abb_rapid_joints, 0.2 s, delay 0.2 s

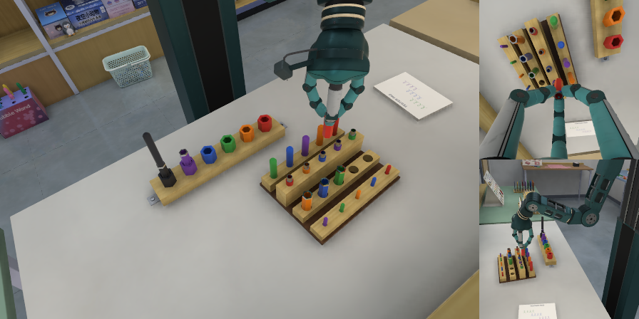R joints 2 10 104 -28 -85 -138, 476 -64 148, 0 0 -100, -66 75 0, 11, tips 0 -15 152, 12 7 152, -11 6 152. Torso joints 817. Camera 746 -411 546, -56 31 -77, 59 80 -11
MoveAbsJ [1.8,10.4,104.1,-27.9,-85.0,-138.3], vmax, fine, tool0;
g_MoveTo 10.8;
Set_thumb [0.0,-14.7,151.7];
Set_index [11.6,6.7,151.9];
Set_middle [-11.1,6.4,152.1];
Set_torso [817.3];

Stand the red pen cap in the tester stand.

MoveAbsJ [2.3,4.6,111.4,-34.7,-93.6,-127.5], vmax, fine, tool0;
g_MoveTo 0.0;
Set_thumb [0.0,-4.7,146.7];
Set_index [-1.5,-0.8,143.8];
Set_middle [2.0,-1.1,144.1];
